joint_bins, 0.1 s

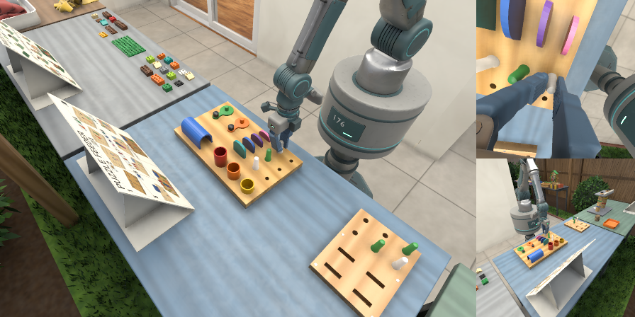R joints 9 33 127 1 23 -100, 440 -60 64, -4 1 -100, -100 -1 4, 15. Torso joints 162. Base. Camera 948 294 729, -42 -47 -78, -76 65 1

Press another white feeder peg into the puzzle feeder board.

128 128 128 128 128 128 23 128 128 128 128
